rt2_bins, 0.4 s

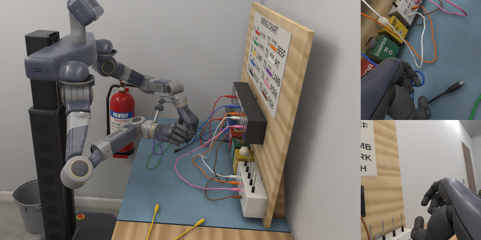R 519 -304 234, 93 -17 -32, 11 -71 69, 11, tips 17 29 106, 17 66 108, 6 44 74, -10 40 66, -21 40 59. L 501 40 65, 0 0 -100, -69 72 0, 10, tips 17 -29 106, 18 -65 108, 6 -43 75, -10 -41 66, -21 -39 60. Base. Camera 465 -1362 786, 0 91 -41, 100 3 7

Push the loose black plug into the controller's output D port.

0 128 128 128 128 128 128 227 128 128 128 128 128 128 128 128 128 128 128 128 128 128 128 126 126 126 130 128 129 229 128 128 128 128 128 128 128 128 128 128 128 128 128 128 128 128 128 128
